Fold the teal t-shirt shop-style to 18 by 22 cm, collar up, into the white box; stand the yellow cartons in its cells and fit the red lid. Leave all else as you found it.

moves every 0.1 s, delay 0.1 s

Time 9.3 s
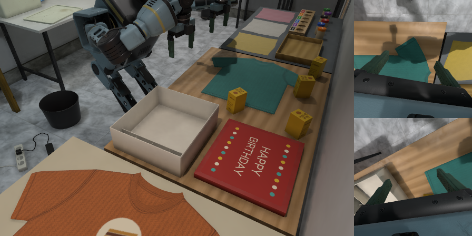C540 R502626505500600501566499575110e441604471 L550631581500600501566500575110e570610647

hold
B503500506
B511499521
B521498539
B529497552
B531497555
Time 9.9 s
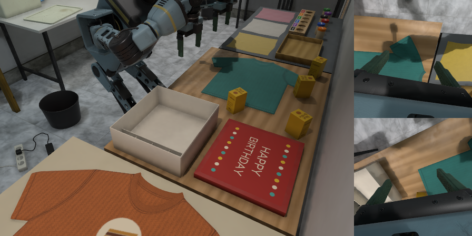C540 R518626508500600501558499581110e460604467 L557631588500600500558500582110e571610655

B527498549
B519499536
B509499517
hold
hold
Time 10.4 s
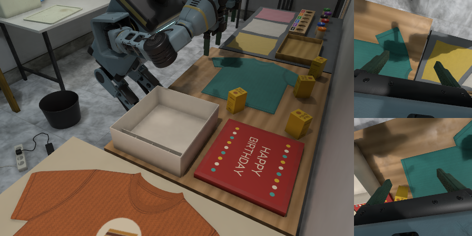C540 R534626511500600501549500587110e482604465 L565631595500600500549500587110e571610664

hold
hold
hold
hold
hold
R500504499499500499496 L498504498499500499496
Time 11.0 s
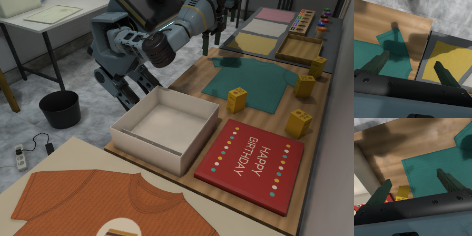C540 R534626511500600501549499587110e481604465 L565631595500600501549500587110e571610664

R500509498498500497486e493498495 L496508495498500497486e499498503
R499516497497500494500e487496492 L493514492498500495500e499496504
R498521496496500492487e483496489 L491519488496500494487e498493503
R498528495494500490500e481496488 L489524485495500492500e499492502
R499532494493500489485e482500487 L487527483495500491485e501496497
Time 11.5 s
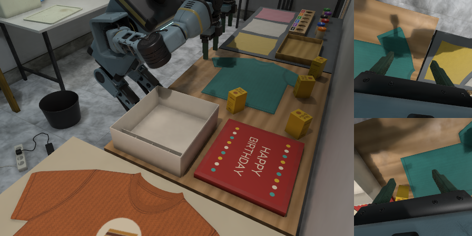C540 R533634510510599495549500587083e474603460 L561638591508600496549500587083e570607665

R499534493493500488500e490503494 L485530482494500490500e503504491
R498535493493500487485e485516489 L485531481493501490485
R498534493494500487500 L486530482494501490500
R498533493494500488490 L486529483495500490490
R499528494494500490500 L488525484495500491500
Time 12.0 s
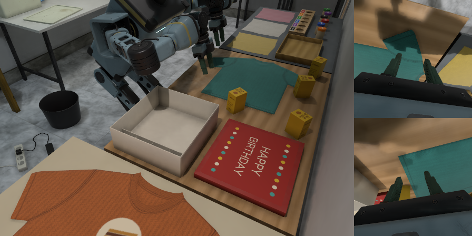C540 R532652506532593482549500587047e467610455 L554654581527595485549499587047e573612657

R498525496495500491496 L490521487495500493496
R499517497496501494500 L493515490496500495500
R499511498498500496500 L496510493498500497500
R500505499499500498500 L498505497
hold
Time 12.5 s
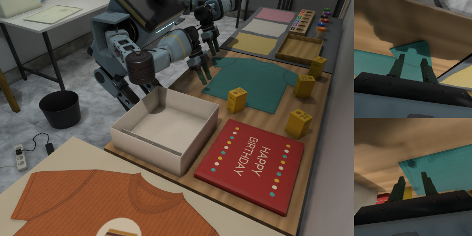C540 R532662505543587476549500587040e465616453 L549663575536591480549500587040e575616649

hold
hold
hold
R500504500 L502503500
R500508500 L503508501
R500513500 L504512502500500499500e499504504
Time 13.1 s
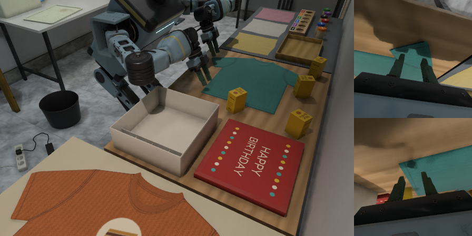C540 R532664505543587476549500587040e465617454 L550664575536591480549500587040e574617650

R500514501 L505514502
R499513501 L504513502
R499511500 L503510501
R500505500
L500501500
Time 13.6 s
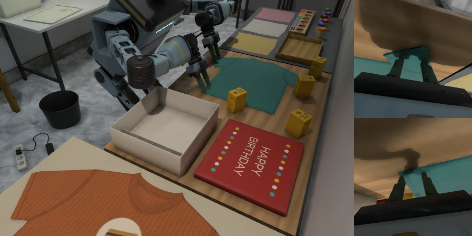C540 R531670505543587476549500587040e465620454 L552670576537591480549499587040e574620652

hold
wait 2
R500501500 L500501500
R500503500 L500502500
R500504500499500500500 L500503500
R500503500 L500503500
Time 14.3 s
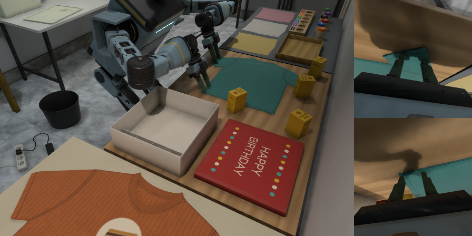C540 R531671505543587476549500587040e465620454 L552671576537590479549499587040e574621652

R500503500 L500503500
R500503500 L500503500
L501503500
hold
L501503500500500500500
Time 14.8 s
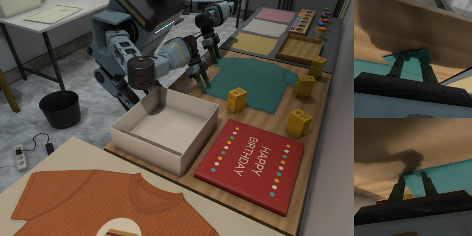C540 R531671505544586475549500587040e465621454 L552671576537590479549500587040e574621652

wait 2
R501504500501500500495 L501503500500500500495
R502503501
R502503501500500501495 L502503500501500500492
R503503501 L502503499
R503503501500500500494 L502503499501500501495
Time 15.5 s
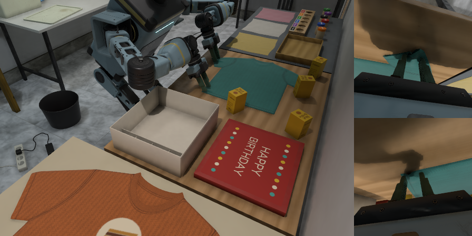C540 R532671505544586475549500587030e466621454 L552671576538590479549500587030e574621652

R503503501
R503503501501500501495 L503503500500500500495
R504503501
R504503501500500500495 L503503499501500500495
R504503501
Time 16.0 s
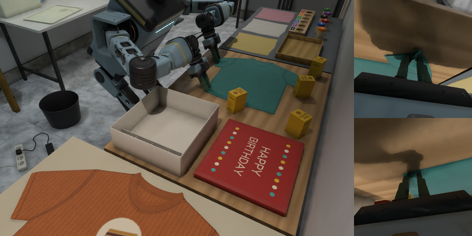C540 R533671506544586475549500587015e467621455 L553671576537590478549500587015e574621653

R503503501500500500495 L502503499500500500495
R503503502
R503503502501500501497 L502503500500500500497
R503504502 L503503499
R504503501 L502503499501500500495
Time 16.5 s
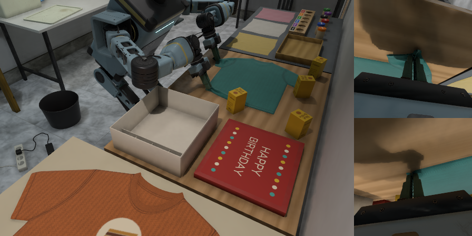C540 R535671507544586475549500587004e469621456 L553671575538590478550500587005e574621653

R504503501 L502503499
R503503501
R502503500500500500500
hold
R501503500
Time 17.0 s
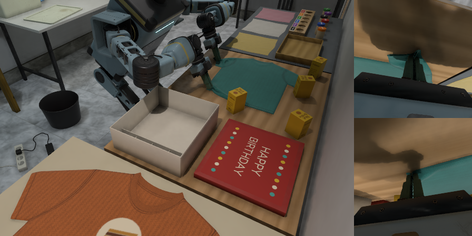C540 R536671507544586475549500587004e470621456 L554671575538590479550500587003e574621652

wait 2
R501500500502500503500 L502497499501500502500
R502497499503500505500 L504489499502500504500
R503492499504500507500 L506481497503500506500
R502489499505500509500 L506477496503500507500
R503489498505499509500 L507477495503500506500
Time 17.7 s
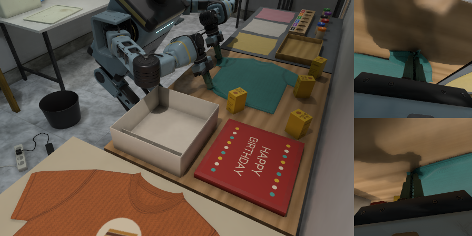C540 R537669507536591479549500587004e470619456 L556666574532593482549500587003e574617653

R505490497505500508500 L509479494503500505500
R506491497505500507500 L512482493503500505500
R506491497504500507500 L515483492503500505500
R506492496504500507500 L517485490503500505500
R507493496504500507500 L518486489503500505500e500489490
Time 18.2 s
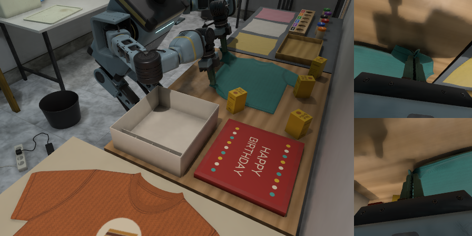C540 R539664505522597487549500587004e473616458 L562655571522597487549500587003e574613650

R508494496504500507500 L519487489502500505500
R509494495504500507500 L520489488502500505500
R509495494504500507500 L522491488503500505500
R509496495504500507500 L523492487503500505500
R510497495504500507500 L524494486503500505500
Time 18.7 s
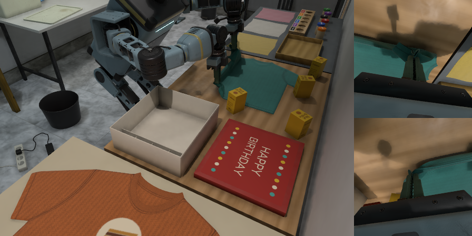C540 R544661503509599495549500587004e477614461 L573649564512599493549500587003e575609643

R510497495504500507500 L524496486503500504500
R510499494504500507500 L524498486502500504500
R509500494504500507500 L523501486502500505500
R510501495504500507500 L523503487503500505500
R510502495504500507500 L523504487503500504500
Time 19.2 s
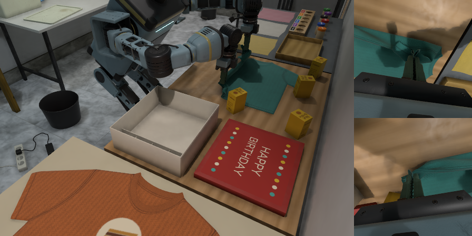C540 R549660500496600503549500587004e483614466 L586648557502600498549501587003e574609631

R509503495504500507500 L523506487503500504500
R508503495504500507500 L522508487502500505500
R508504495504500507500 L520510488502500505500
R508505496504500507500 L519512489503499504500
R507507497504500507500 L518514490503500504500
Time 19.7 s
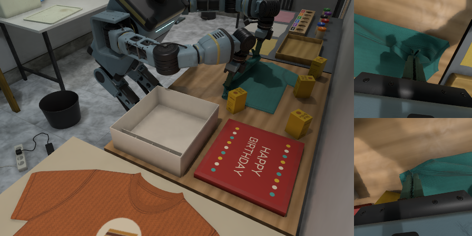C540 R554662497482598510549500587004e490615472 L598652550492600504549501587003e572611617

R506507496504500507500e515499515 L515514491503500504500
R505506497503500506500e511496513 L512513493502500504500
R504504498502500504500e510497511 L509510495501500503500
R502502499501500502500 L505505497501500501500
L501502499
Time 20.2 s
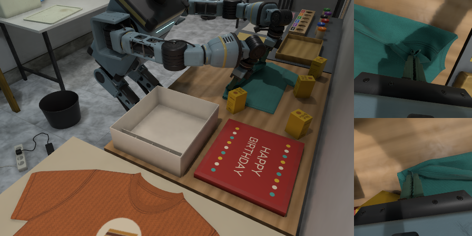C540 R557665496471594516549500587004e496615479 L605659547484598508549501587003e567613604

hold
hold
hold
R499500500501500502500 L499501501500500501500
R498501501502500503500 L497503502501500503500
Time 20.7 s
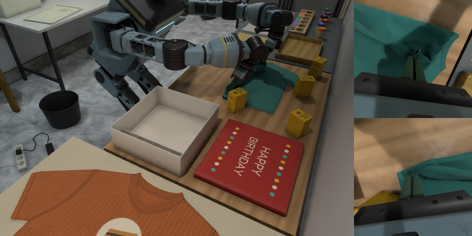C540 R557665495471594516549500587004e496615479 L604659547485598509549500587003e568613604

R496502502503500505500 L496506503502500504500
R495501502504501507500e505500508 L494508503503500505500
R494501502505501508500e507498510 L493509503504500506500
R494501502505500508500e508501511 L492510504504500507500
R494503501504500508500e508504512 L492509504504500507500
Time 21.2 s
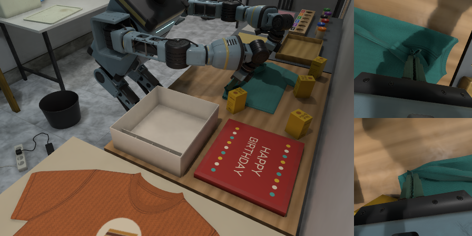C540 R554665496461589523550500587004e499616483 L601663548476596513549500587003e566615600

R495503501504500507500e509503512 L493508504504500506500
R496501501503500506500e505501511 L495506503503500504500
R497500501502500504500e505499508 L496505502502500503500
hold
hold
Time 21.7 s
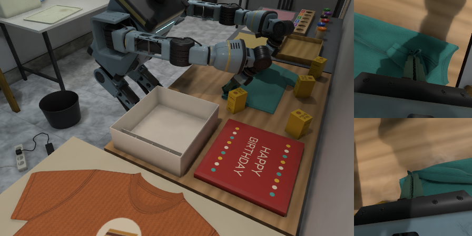C540 R552666497451583528550500587004e502616488 L598667550467593518549500587003e564617596

hold
L499494501499500499500
R499499500500500499500 L498488502498500497500
R499498500499500498500 L496481503497500495500e514489529
R498497500498500497500 L493475504496500493500e514485535
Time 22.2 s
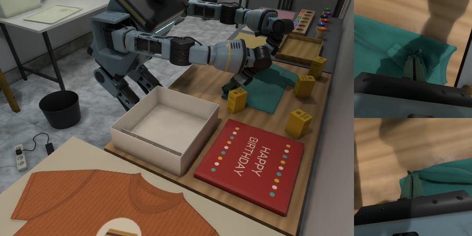C540 R552666497452583528550500587004e501615486 L598663551470594517549500587003e568615604

R497496500498500496500 L490473506495500492500e514482535
R497495500498499496500 L489474507495500492500e510481533
R496495501497499495500 L485476509494500490500
R494494502496500493500 L480478511493500488500
R492494503496501492500 L477483513493500488500
